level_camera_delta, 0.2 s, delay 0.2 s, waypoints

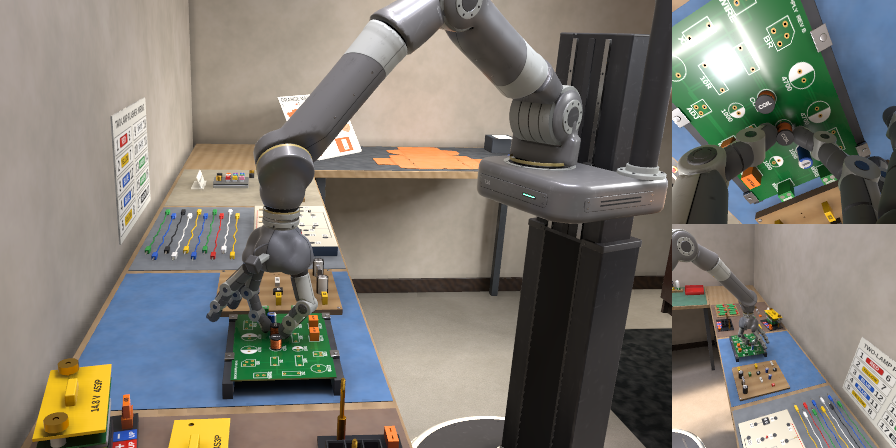R -86 473 984, -4 100 2, -91 -4 41, 14, tips 0 -19 176, 30 106 170, 0 19 178, -30 106 171. Base. Camera 518, 1 29 96, 100 -3 0

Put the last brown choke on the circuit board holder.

R500502500500500500508t500495500i500500500m500503500r500500500
